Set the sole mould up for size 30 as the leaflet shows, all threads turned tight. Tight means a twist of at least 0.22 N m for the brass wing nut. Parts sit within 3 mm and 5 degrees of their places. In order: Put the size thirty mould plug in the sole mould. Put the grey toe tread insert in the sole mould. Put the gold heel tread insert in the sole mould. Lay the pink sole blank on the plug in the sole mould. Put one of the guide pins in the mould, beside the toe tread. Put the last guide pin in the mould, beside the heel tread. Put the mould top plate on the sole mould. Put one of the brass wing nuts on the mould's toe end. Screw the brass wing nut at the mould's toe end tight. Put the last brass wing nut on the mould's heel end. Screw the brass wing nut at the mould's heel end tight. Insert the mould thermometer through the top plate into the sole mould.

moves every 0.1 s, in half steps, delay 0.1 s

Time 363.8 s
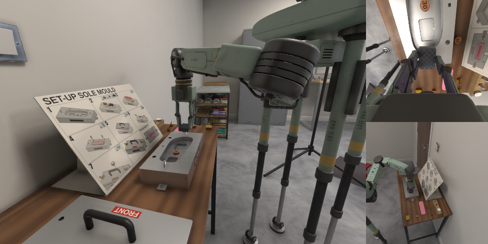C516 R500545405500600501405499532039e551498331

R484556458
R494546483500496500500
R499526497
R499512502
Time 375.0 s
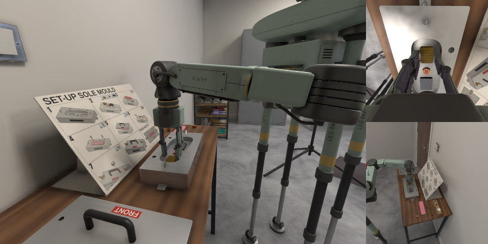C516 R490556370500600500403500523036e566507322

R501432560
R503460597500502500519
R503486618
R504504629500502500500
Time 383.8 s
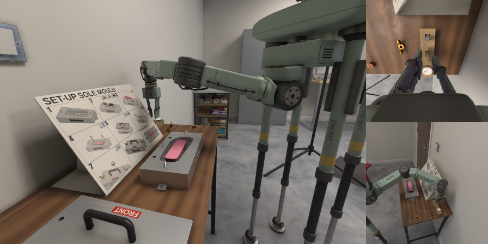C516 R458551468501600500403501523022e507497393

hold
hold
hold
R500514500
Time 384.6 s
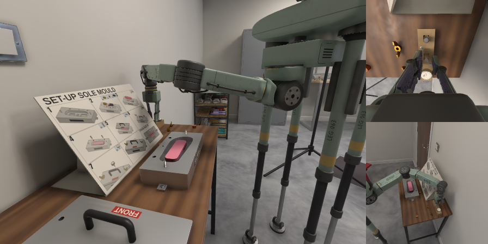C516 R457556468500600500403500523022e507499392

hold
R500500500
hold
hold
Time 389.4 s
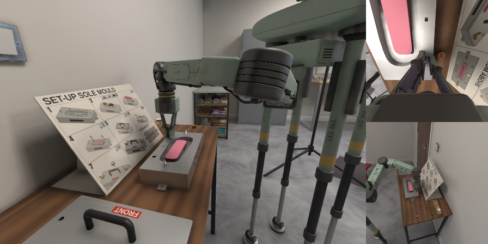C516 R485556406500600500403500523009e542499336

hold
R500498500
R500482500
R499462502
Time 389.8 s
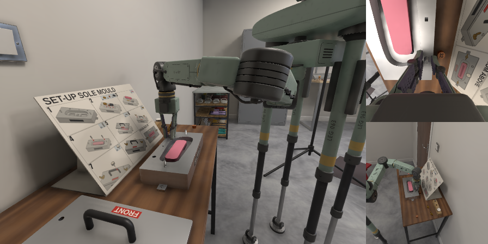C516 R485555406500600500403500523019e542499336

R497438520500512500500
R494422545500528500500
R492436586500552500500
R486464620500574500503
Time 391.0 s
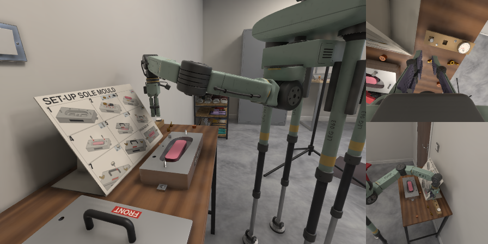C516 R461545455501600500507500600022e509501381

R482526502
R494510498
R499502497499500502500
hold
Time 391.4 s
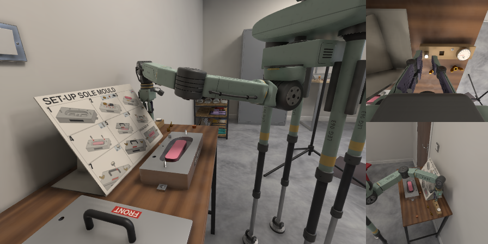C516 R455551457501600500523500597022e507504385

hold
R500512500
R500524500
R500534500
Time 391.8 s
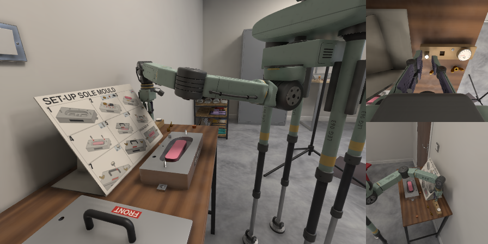C516 R455552457500600500523500597022e507505385

R500530500500500500478
R500518500
hold
hold
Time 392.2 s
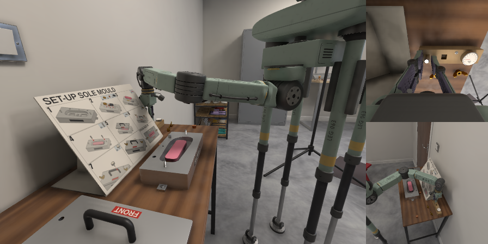C516 R455557457500600500523500597015e507507384

R502500501
hold
hold
hold
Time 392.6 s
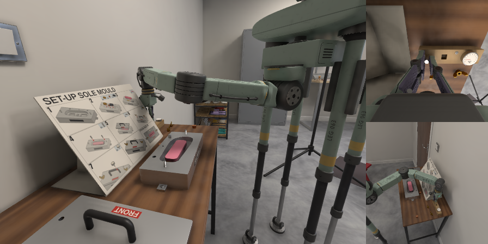C516 R455557457500600500523500597009e507507384

R500498500
R500482500
R502462501
R514434503
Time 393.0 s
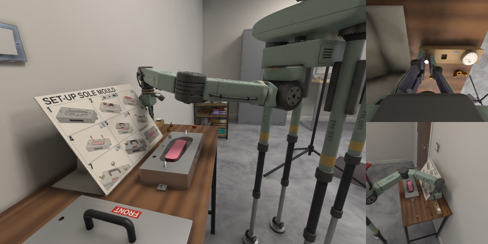C516 R455556457500600500523500597009e507507384

R530418498
R554430469e525456454
R570458432e545454412
R567480393e559468385
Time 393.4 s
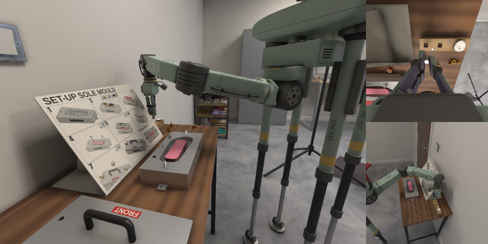C516 R461542456500600500523500597009e510499381

R551494372
R539502363
R535504357
R529504357
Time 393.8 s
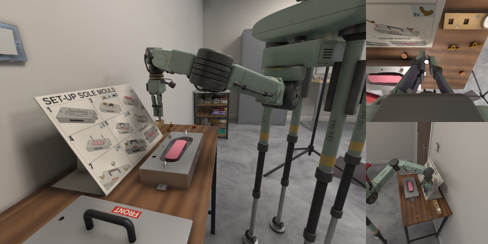C516 R472540432499600500523500597009e522496358

R522504359
R514506356e590494424
R509506359e589484437
R503504358e579494448
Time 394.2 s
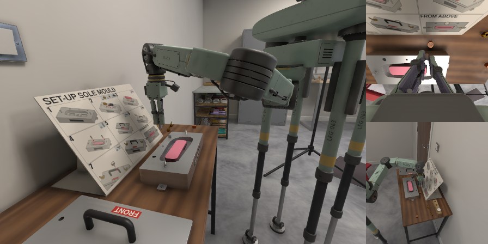C516 R477541402500600500523500597009e539498339

R498508361e567510456
R496514377
R497522399
R497532444
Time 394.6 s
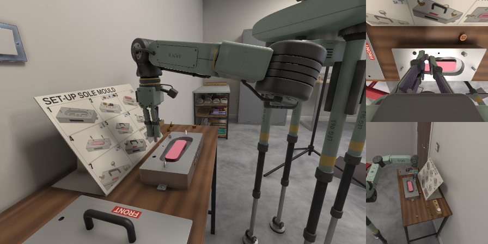C516 R477542374500600500523500597009e553498330

R497538478
R498528499
R499514502
hold
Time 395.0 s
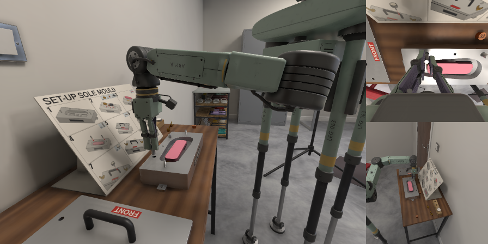C516 R476549367500600500523500597009e556502327

hold
hold
R502502501
R502506501
R502510501
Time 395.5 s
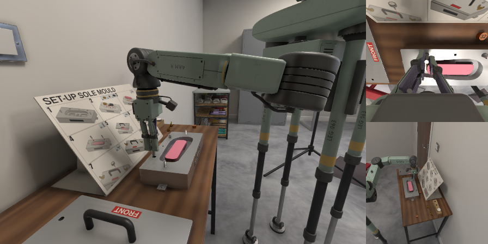C516 R476549367500600500523500597009e556502327

R500512500
R500512500
R500510500
R500510500
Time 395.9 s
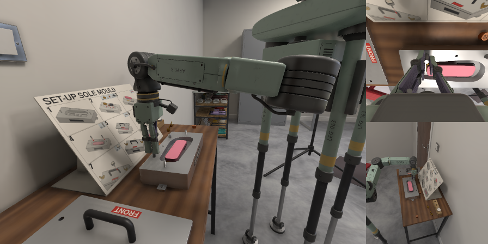C516 R476552367500600500523500597009e556504327

R500510500
R500510500
R500510500
R500512500
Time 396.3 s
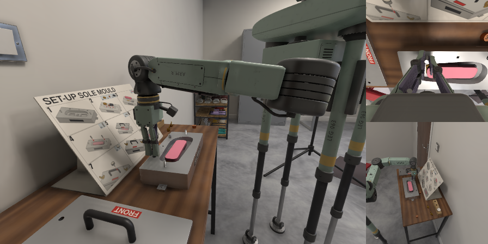C516 R476554367500600500523500597009e556505327

R500512500
R500508500
R500504500
hold
hold
R500500500
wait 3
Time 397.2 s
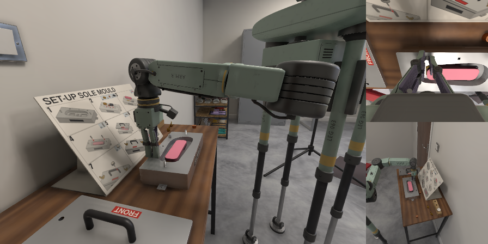C516 R476555367500600500523500597009e556506327

R500500500500500500510
hold
hold
hold
R500494500
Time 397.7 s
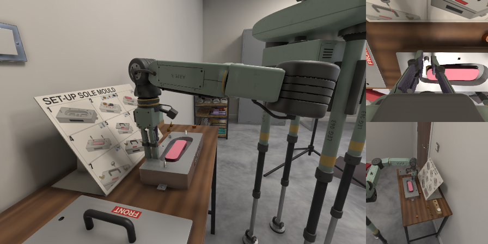C516 R476555367500600500523500597019e556506327

R500480500
R499460496500492500500
R498438489500474500500
R496432477500448500500
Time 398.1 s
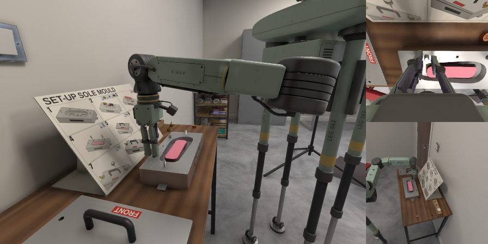C516 R476552367500600500521500598019e556504327

R493452466500416500500
R491476454500394500500
R490488447500384500500
R488490445500382500507
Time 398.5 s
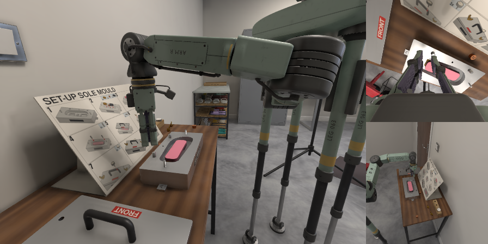C516 R475541361500600500469500595019e557496328

R490494441500384500500
R489498436499386502500
R488504428499380502500
R490508424500384500500
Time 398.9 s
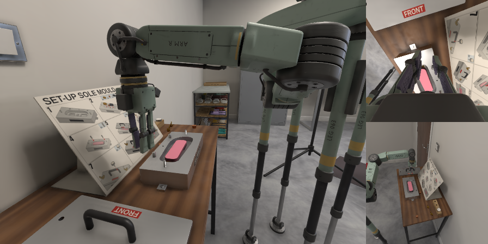C516 R472540348500600500409500541026e560492328

R489514415500384500500
R485518407498382499500
R482518404498382499500
R480518403497384501500
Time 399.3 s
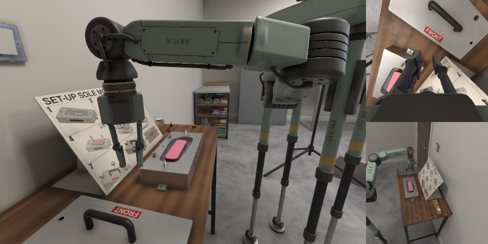C516 R470542331500600501408500461026e559491329

R478520403497390501500
R480522416499406502500
R485526448499440502500
R493526474497470501500
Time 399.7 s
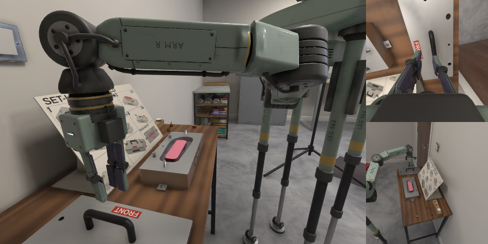C516 R466546312500600501460501408026e553494331

R498516493498490499500
hold
hold
R500500500
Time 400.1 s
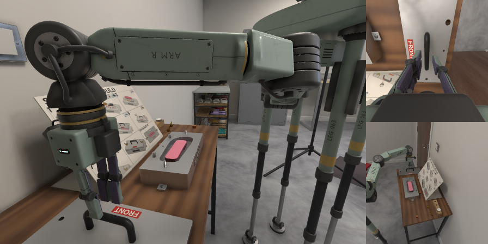C516 R465550309500600500473500404026e552495331

R498504499
R498512499
R500524500
R500536500
R500540500
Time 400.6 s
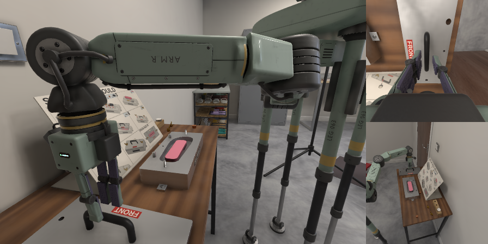C516 R465552309500600500473500404026e552497331

R500534500
R501524498500500500474
hold
hold
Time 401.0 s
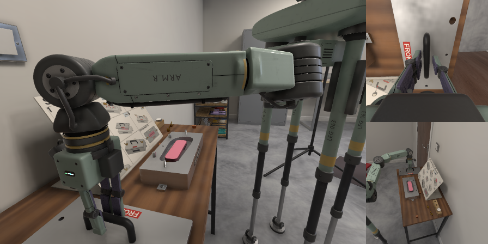C516 R465559309500600500473500404026e552500330

hold
hold
hold
hold
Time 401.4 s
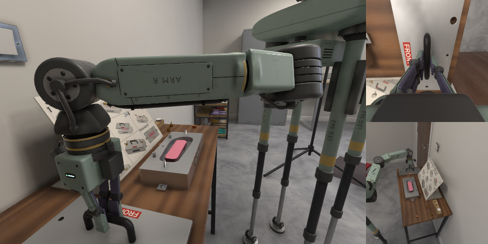C516 R465559309500600500473500404013e552500330

hold
R501494498
R501480498
R512458496
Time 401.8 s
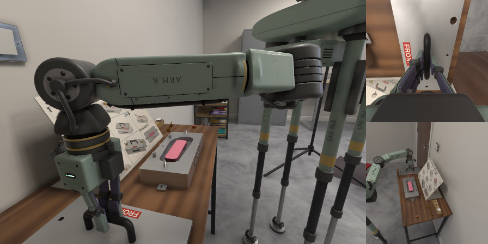C516 R465559309500600500473500404013e553500329

R539430493
R568402495499504502500
R590398503499514502500
R592410527500526500500
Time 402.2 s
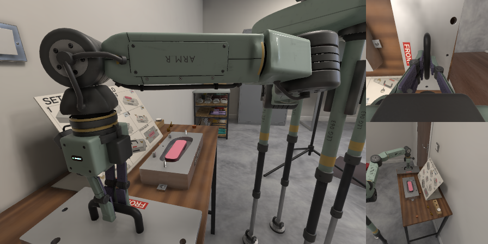C516 R472549308500600500472500404013e560494328

R585428563500542500500
R565446596501556498500e570462500
R541468615501564498500e543484499
R521484623501566498500e516516491
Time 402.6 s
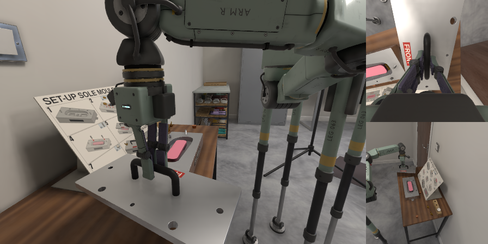C516 R489536318499600499447499415013e579485326

R509494627502568501500e497526490
R506496628502570501500e484516496
R506496630502570501500e476506502
R506496630503568499500e466502505
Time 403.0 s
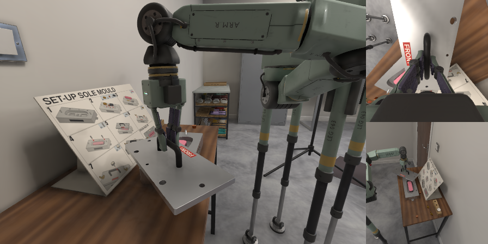C516 R492536343500600499414499450013e580488324

R504496627503568499500
R504496627500566500500
R505496619500562500500
R505498596502550501500
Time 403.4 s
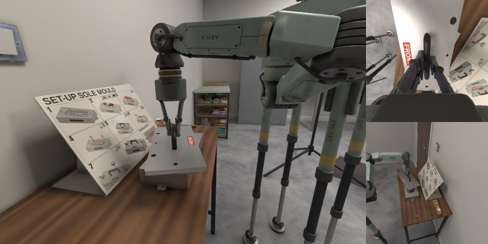C516 R493537369500600499400500496013e572489326

R504506563502534501500
R502510530500516500500
R501506509
R500498500
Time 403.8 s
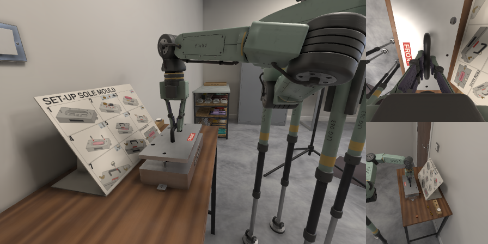C516 R494539383500600499403500523013e564490327

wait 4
R502490501
hold
hold
hold
